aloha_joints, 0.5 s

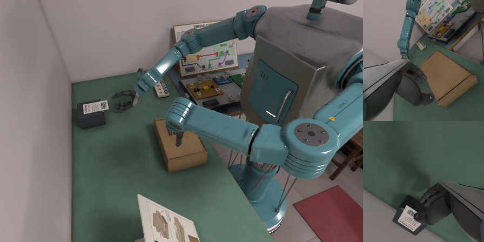R joints 60 47 -77 72 25 -43 -112, 657 -422 86, 95 -28 -13, -14 0 -99, 30, tips 15 24 124, 21 69 125, 4 69 126. L joints 88 20 -91 77 109 -56 -47, 502 0 182, 0 0 -100, 8 100 0, 41, tips 15 -19 124, 21 -75 126, 4 -75 125. Torso joints 330. Base. Camera 682 481 728, -29 -68 -67, -93 37 1
[1.534, 0.356, -1.586, 1.339, 1.908, -0.986, -0.817, 0.43, 0.015, -0.019, 0.124, 0.021, -0.075, 0.126, 0.004, -0.075, 0.125, 1.051, 0.816, -1.346, 1.249, 0.435, -0.749, -1.958, 0.31, 0.015, 0.024, 0.124, 0.021, 0.069, 0.125, 0.004, 0.069, 0.126, 0.330, 0.000, 0.000, 0.000]

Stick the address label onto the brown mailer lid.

[1.534, 0.356, -1.586, 1.338, 1.909, -0.986, -0.818, 0.43, 0.015, -0.019, 0.124, 0.021, -0.075, 0.125, 0.004, -0.075, 0.125, 1.109, 0.656, -1.363, 0.942, 0.537, -0.635, -2.094, 0.32, 0.015, 0.024, 0.124, 0.021, 0.069, 0.126, 0.004, 0.069, 0.126, 0.330, 0.000, 0.000, 0.000]
